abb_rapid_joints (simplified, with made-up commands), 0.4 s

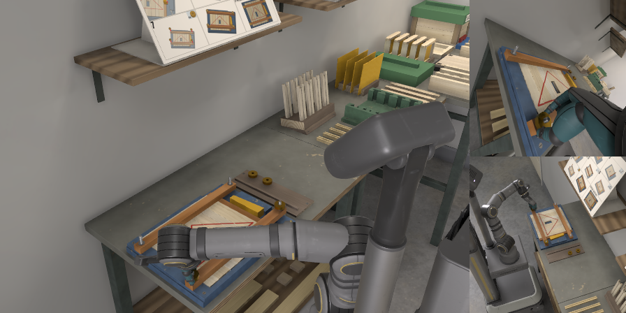R joints 44 -22 85 99 -15 90 101, 320 204 60, 1 -1 -100, 48 -88 1, 13, tips 7 21 104, 13 56 105, 5 38 53. Torso joints 266. Base. Camera -221 674 807, 56 -64 -53, -75 -66 -1
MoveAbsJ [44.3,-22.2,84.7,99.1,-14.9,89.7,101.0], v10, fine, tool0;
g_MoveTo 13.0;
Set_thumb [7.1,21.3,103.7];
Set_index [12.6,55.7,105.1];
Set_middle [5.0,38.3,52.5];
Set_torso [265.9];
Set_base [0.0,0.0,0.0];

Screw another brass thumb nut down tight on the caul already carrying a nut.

MoveAbsJ [39.7,-21.2,80.4,97.9,-16.5,90.4,97.6], v50, fine, tool0;
g_MoveTo 16.8;
Set_thumb [6.9,18.5,103.7];
Set_index [14.9,57.7,105.4];
Set_base [0.1,0.0,0.0];
